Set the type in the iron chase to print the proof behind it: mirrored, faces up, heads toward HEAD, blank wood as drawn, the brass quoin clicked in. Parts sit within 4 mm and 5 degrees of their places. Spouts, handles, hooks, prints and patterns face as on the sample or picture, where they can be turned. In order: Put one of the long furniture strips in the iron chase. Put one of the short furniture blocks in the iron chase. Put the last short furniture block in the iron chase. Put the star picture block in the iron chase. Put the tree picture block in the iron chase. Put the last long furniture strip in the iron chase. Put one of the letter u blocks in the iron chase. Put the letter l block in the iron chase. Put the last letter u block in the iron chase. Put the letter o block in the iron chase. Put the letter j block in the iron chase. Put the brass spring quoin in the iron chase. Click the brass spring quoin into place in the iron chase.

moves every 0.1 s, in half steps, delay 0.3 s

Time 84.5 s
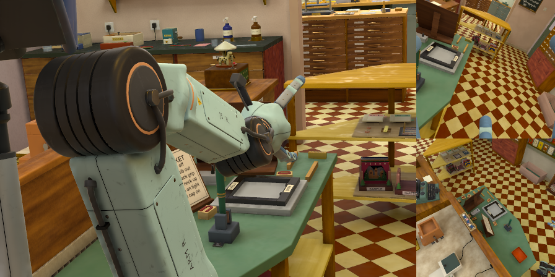C515 R528566531529507596595512471142t500418647i571541647m429541647e475527399

hold
R500496500
R500486500e501486498
R500472500e503470500
R500460500e504460498
R500452500e501460496
R500446500e499462494
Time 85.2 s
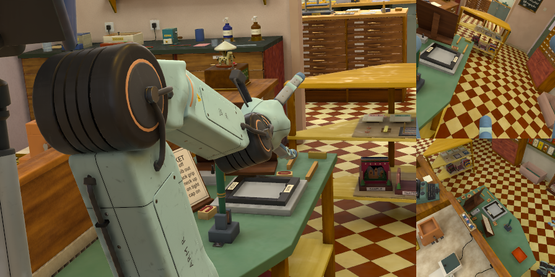C515 R528563530529507596595512471142t500418647i571541647m429541647e475526399

R500452500e500462497
R500458500e503460500
R500458503e503460500
R500460503e502460501
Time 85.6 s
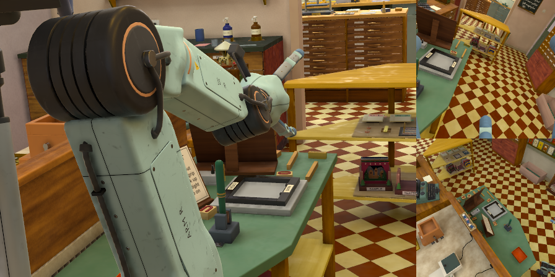C515 R528552530529507596595512471142t500418647i571541647m429541647e476517397

R500460500e500460500
R500458500e501460498
R500458500e501458498
R500460500e502456501
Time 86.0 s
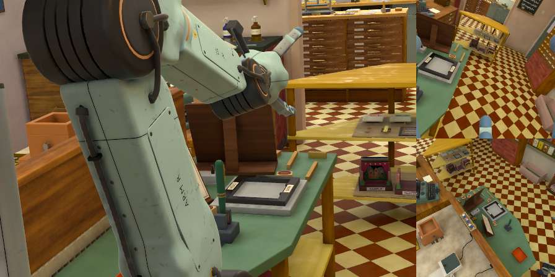C515 R528543531529507596595512471142t500418647i571541647m429541647e476508397

R500462500e503454502
R500470500e505454506
R500486500e505466506
hold
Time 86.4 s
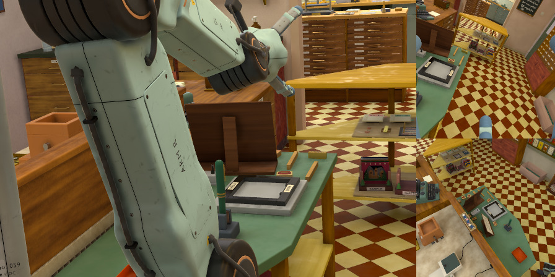C515 R528534531529507596595512471142t500418647i571541647m429541647e476499397

hold
hold
hold
hold
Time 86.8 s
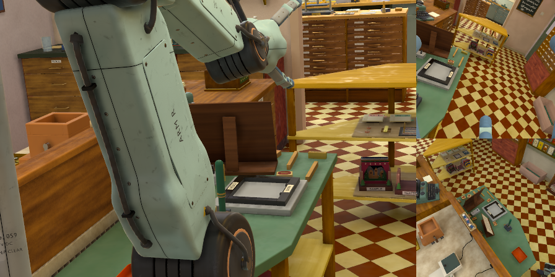C515 R528532531529507595595512470142t500418647i571541647m429541647e477492398

R509506504495504504500t500508500i493496500m507496500
R523514502491510509500t500512500i490494500m510494500
R538526502484516516500t500511500i490495500m510495500
R545536505478520524500t500508499i491495499m509495499
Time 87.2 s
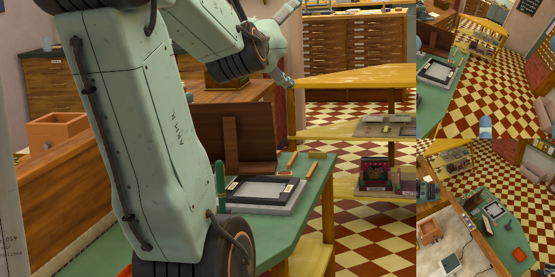C515 R529531531529507595595512470142t500418647i571541647m429541647e477493398

R544550504471524533500t500506500i491495500m509495500
R539564501465524542500t500505500i491494500m509494500
R517566500462518549500t500506500i490494500m510494500
R496564499461512554500t500507500i490494500m510494500
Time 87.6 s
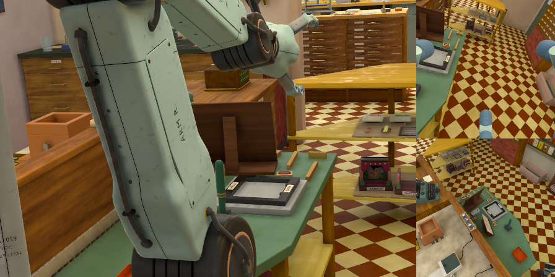C515 R537539531539525589587521456117t500432647i557533647m443533647e478491402

R469552502468504555500t500508500i490494500m510494500
R452540505472498556500t500508500i490494500m510494500
R447524506478494548500t500508500i491495500m509495500
R450510508485492538500t500508500i496498500m504498500
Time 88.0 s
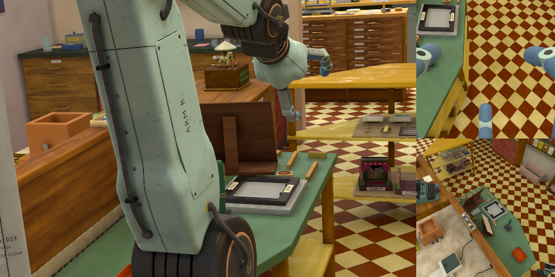C515 R539554531532562572570536439094t500440647i546526647m454526647e481489411

R463502508491492526500t500508500i497498500m503498500
R477500505496494516500t500502500
R487500501497498510500t500510499i484491496m516491496
Rt500505500i499500500m501500500
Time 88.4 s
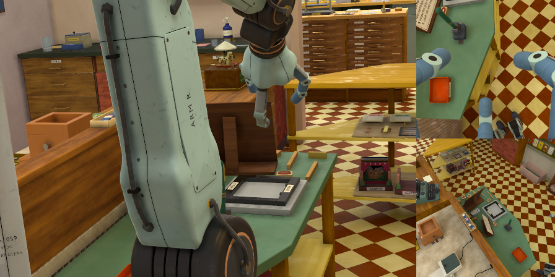C515 R527559532506578563559548435074t500450647i537521647m463521647e484489418

R500500500500500500500t500505500
hold
hold
hold
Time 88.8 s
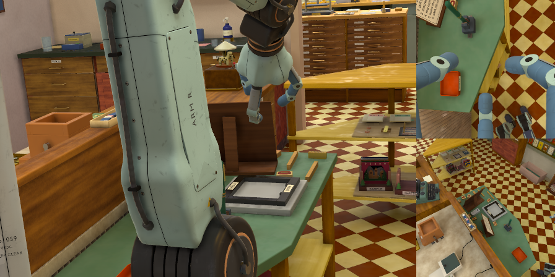C515 R525559533500579562557551435059t500458646i530518646m470518646e485488420

B501498501
B501496503
B502494504
B502492505
B503491505
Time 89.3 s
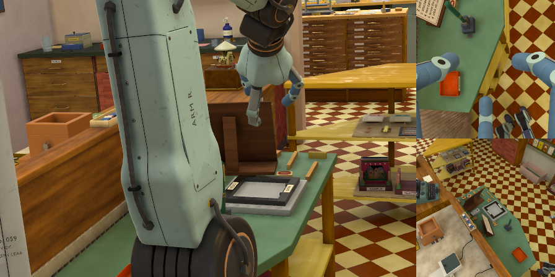C515 R525559533500579562557551435066t500459647i535521647m465520647e485488420

B503490506
B503489508
B504487509
B505485510
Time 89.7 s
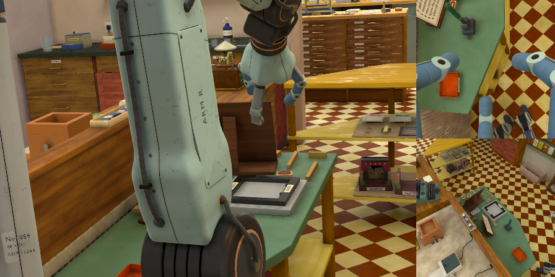C515 R527559535499579562558551436066t500459647i535521647m465521647e489488422

B505483510
B505482511
B506481512
B507480514
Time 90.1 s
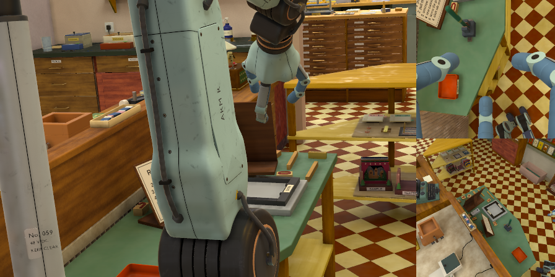C515 R528559539498579562560551438066t500459647i535521647m465521647e493488424

B507478514
B507476515
B508476516
B508475517
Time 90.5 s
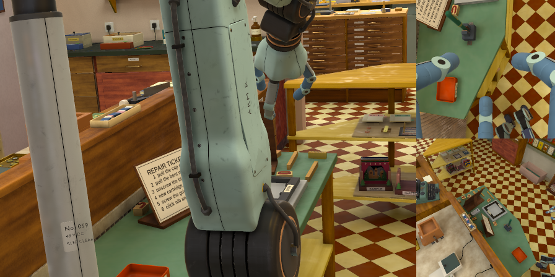C515 R532559544495579562562551440066t500459647i535521647m465521647e501488428

B508473517
B509471518
B510471519
B510470520
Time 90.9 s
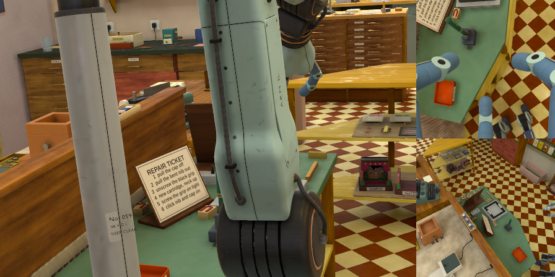C515 R536559552492579561565551443066t500459647i535521647m465521647e511488434

B510468520
B510468521
B511467522
B511466522
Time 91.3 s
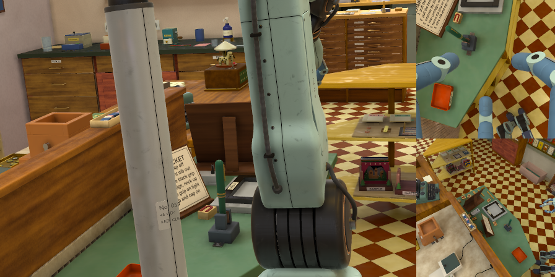C515 R540559561489579561568550447066t500459647i535521647m465521647e522488442

B511465522
B511464523
B512464524
B512463524
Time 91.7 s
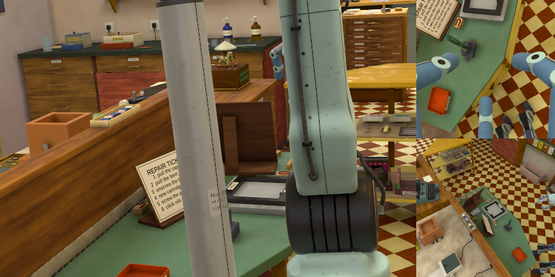C515 R544559571485579560571550452066t500459647i535521647m465521647e534488452

B512462524
B512462525
B513461525
B513461525
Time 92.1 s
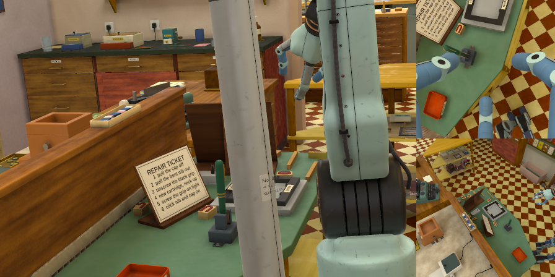C515 R548559584481579559575550457066t500459647i535521647m465521647e547488464

B513461525
B513460526
B513459527
B513460526
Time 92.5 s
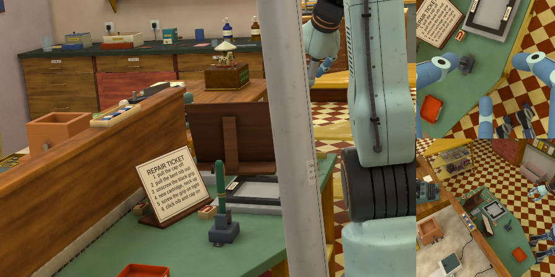C515 R552559597476579557578550463066t500459647i535521647m465521647e559488477

B513460526
B513460526
B513460526
B513460526
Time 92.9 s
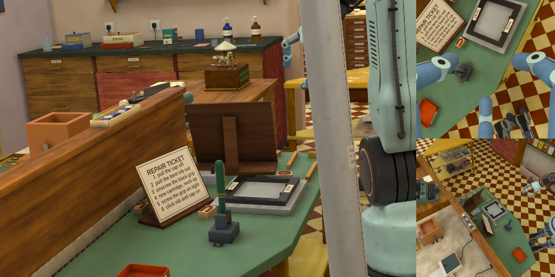C515 R554559610472579555581551469066t500459647i535521647m465521647e571488492

B513460526
B513460526
B513460526
B513461525
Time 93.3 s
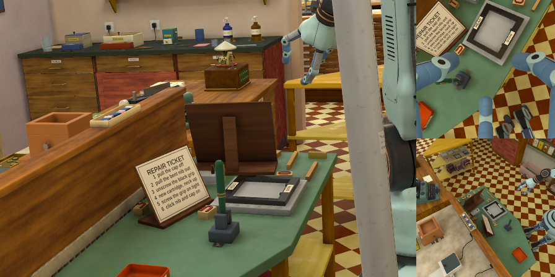C515 R555559624467579552583550476066t500459647i535521647m465521647e581488507

B513461525
B513461525
B512463524
B512463524
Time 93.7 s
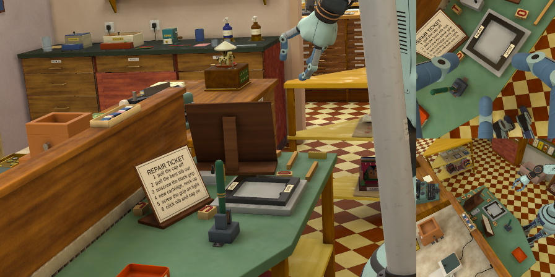C515 R555559638463579550584551482066t500459647i535521647m465521647e590488524

B512463524
B511464523
B511465523
B511466523
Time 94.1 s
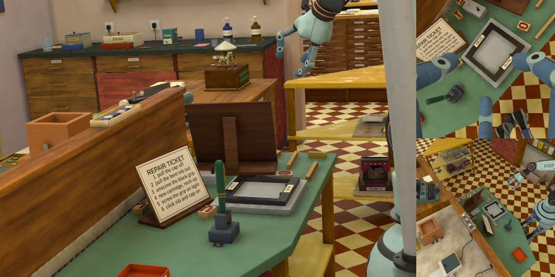C515 R554559651460579547586550489066t500459647i535521647m465521647e598488540

B511466522
B511467521
B510468520
B510469520
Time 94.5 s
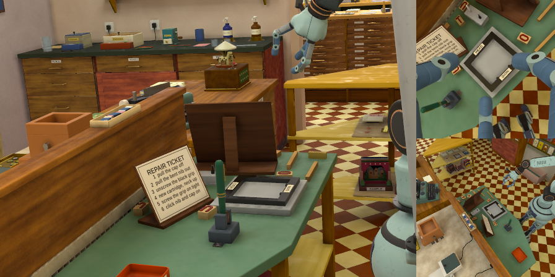C515 R552559663456579544586551495066t500459647i535521647m465521647e604488555

B510470520
B509472519
B508473518
B508473517
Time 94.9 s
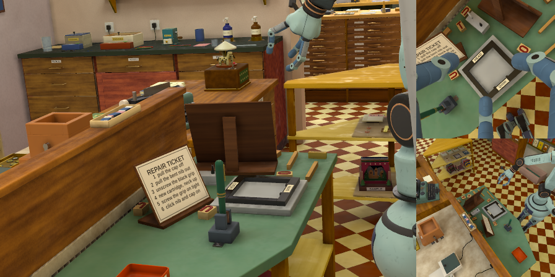C515 R549559674454579541586550500066t500459647i535521647m465521647e608488570

B508475516
B508476515
B507477514
B506479513
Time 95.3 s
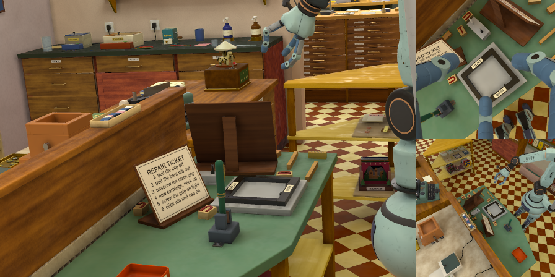C515 R547559683452579538586550505066t500459647i535521647m465521647e611488582

B506481513
B506482512
B506483511
B505484510
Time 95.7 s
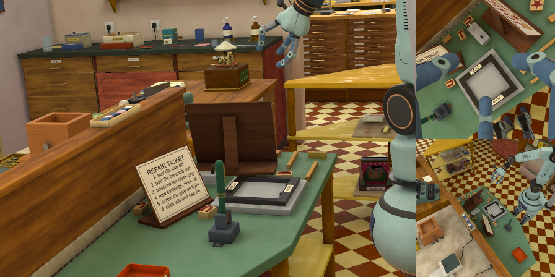C515 R544559691450579536586550509066t500459647i535521647m465521647e613488593

B504486509
B503488508
B503489507
B503491506
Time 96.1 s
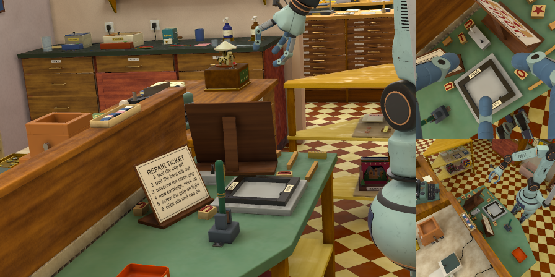C515 R542559697449579534585550512066t500459647i535521647m465521647e614488601

B503492505
B502494504
B501496503
B501497502
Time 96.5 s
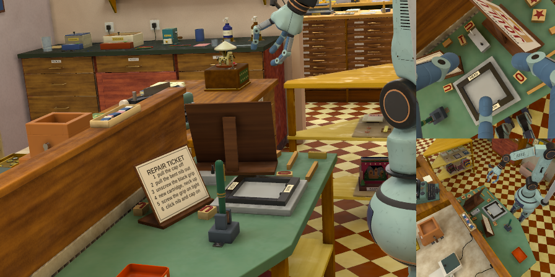C515 R540559700448579533585551514066t500459647i535521647m465521647e615488607

hold
B501497500
B502492500
B505485500
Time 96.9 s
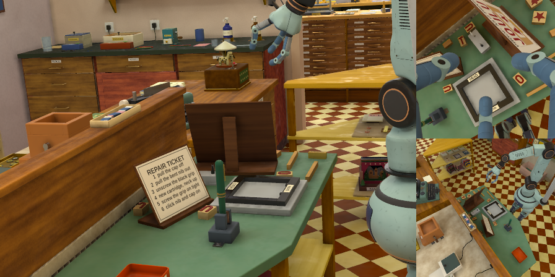C515 R540559701448579533585551515066t500459647i535521647m465521647e615488608

B507479499
B509474499
B510470500
B511468500
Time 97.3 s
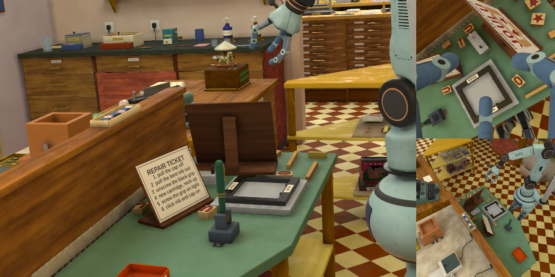C515 R540559704448579533585551515066t500459647i535521647m465521647e615488612

B511467500
B511466499
B511468499
B510471500
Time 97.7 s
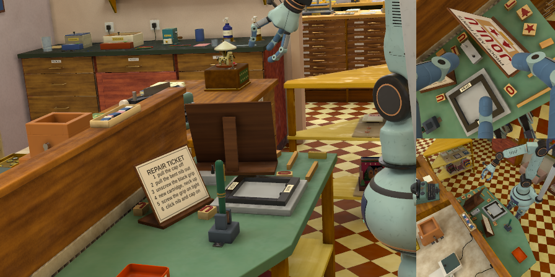C515 R540559718448579533585551515066t500459647i535521647m465521647e615488625

B509475500
B507481500
B504487500
B502494500
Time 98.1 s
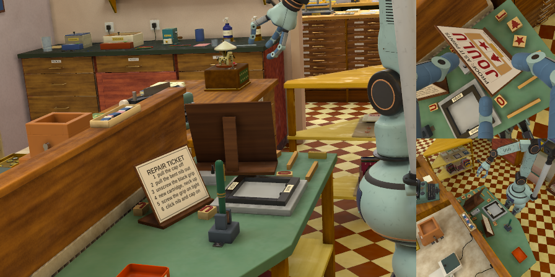C515 R541559734448579533585551514066t500459647i535521647m465521647e616488640

hold
hold
hold
hold
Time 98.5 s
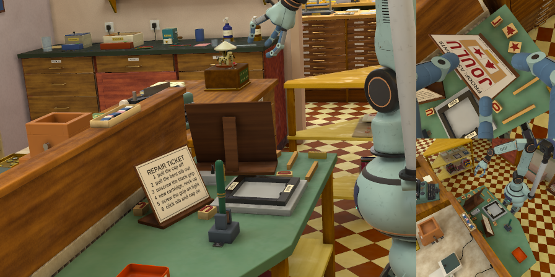C515 R541559740448579533585551514066t500459647i535521647m465521647e616488647

R503500502t500501500i499499500m501499500
R512500504498500499500t500512500i489494500m511494500
R526500509497502498500
R544500517495502496500t500512500i490494500m511494500
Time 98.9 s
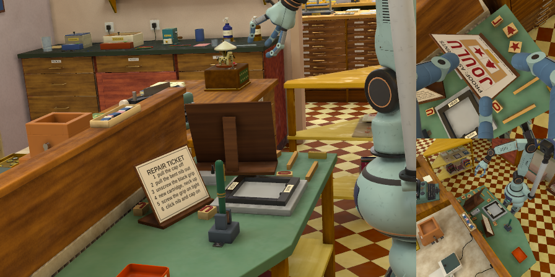C515 R541559740448579533585551514066t500459647i535521647m465521647e616488646

R559504525493504493500t500511497i487492495m514492495
R559534525489506487500t500503500i497498500m503498500
R549568521486510482500t500513496i484491493m516491493
R531600515484512481500t500498501i503502502m496502502
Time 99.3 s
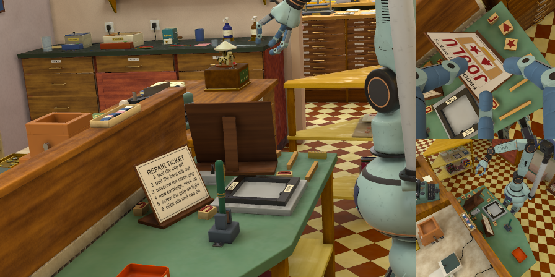C515 R546559742449580531586550513043t500471647i525515647m475515647e615488646

R517620510482514480500
R508626506481514479500
R505626504484514478500t500497501
R505626504484516478500
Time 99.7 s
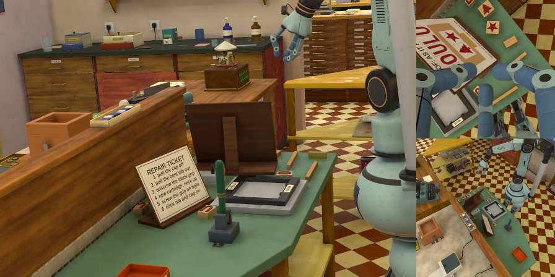C515 R557573746460588526591541502019t500481644i514508643m486508643e611488653

R505626504482516480500
R502626504484514481500
R502624504484514481500
R503618502486512482500
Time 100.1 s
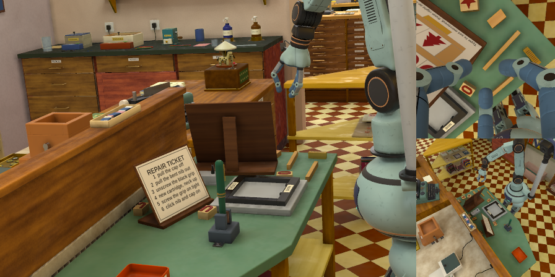C515 R559601747477596516596525487035t500474646i522513647m478513647e602491671

R503610502489510485500
R503592502491508489500
R502570501494506491500
R500548500
